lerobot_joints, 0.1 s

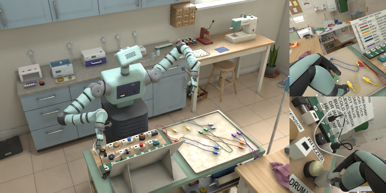R joints 33 69 -17 134 69 -125 92, 479 -359 61, 10 -41 -90, 97 -16 18, 1, tips 7 30 103, 13 49 106, 5 38 52. L joints 59 130 -40 120 155 -49 31, 427 332 246, 0 -50 -87, -100 0 0, 15, tips 12 -20 104, 13 -59 105, 6 -36 62. Torso joints 183. Base. Camera 1841 -605 1320, -77 33 -55, 41 91 -2
{"right_j1.pos": 33.0, "right_j2.pos": 69.1, "right_j3.pos": -17.1, "right_j4.pos": 133.7, "right_j5.pos": 68.9, "right_j6.pos": -124.6, "right_j7.pos": 92.4, "right_grip.pos": 1, "right_thumb_x.pos": 7.5, "right_thumb_y.pos": 30.1, "right_thumb_z.pos": 103.4, "right_index_x.pos": 13.4, "right_index_y.pos": 49.2, "right_index_z.pos": 105.9, "right_middle_x.pos": 5.4, "right_middle_y.pos": 37.9, "right_middle_z.pos": 52.4, "left_j1.pos": 58.5, "left_j2.pos": 130.2, "left_j3.pos": -40.3, "left_j4.pos": 119.7, "left_j5.pos": 155.0, "left_j6.pos": -48.9, "left_j7.pos": 31.2, "left_grip.pos": 19, "left_thumb_x.pos": 12.5, "left_thumb_y.pos": -19.9, "left_thumb_z.pos": 104.4, "left_index_x.pos": 13.0, "left_index_y.pos": -58.9, "left_index_z.pos": 105.0, "left_middle_x.pos": 5.5, "left_middle_y.pos": -36.1, "left_middle_z.pos": 61.9, "t1.pos": 183.1, "forward.pos": 0.0, "left.pos": 0.0, "turn_left.pos": 0.0}

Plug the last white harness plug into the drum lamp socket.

{"right_j1.pos": 33.1, "right_j2.pos": 69.3, "right_j3.pos": -16.8, "right_j4.pos": 133.9, "right_j5.pos": 69.5, "right_j6.pos": -124.9, "right_j7.pos": 92.6, "right_grip.pos": 0, "right_thumb_x.pos": 13.6, "right_thumb_y.pos": 43.1, "right_thumb_z.pos": 99.9, "right_index_x.pos": 15.7, "right_index_y.pos": 33.7, "right_index_z.pos": 100.4, "right_middle_x.pos": 5.3, "right_middle_y.pos": 38.4, "right_middle_z.pos": 52.5, "left_j1.pos": 58.8, "left_j2.pos": 130.5, "left_j3.pos": -40.6, "left_j4.pos": 119.9, "left_j5.pos": 155.2, "left_j6.pos": -48.9, "left_j7.pos": 30.9, "left_grip.pos": 19, "left_thumb_x.pos": 12.5, "left_thumb_y.pos": -19.8, "left_thumb_z.pos": 104.4, "left_index_x.pos": 12.9, "left_index_y.pos": -58.7, "left_index_z.pos": 105.0, "left_middle_x.pos": 5.5, "left_middle_y.pos": -36.6, "left_middle_z.pos": 61.2, "t1.pos": 183.3, "forward.pos": 0.0, "left.pos": -0.1, "turn_left.pos": 0.0}
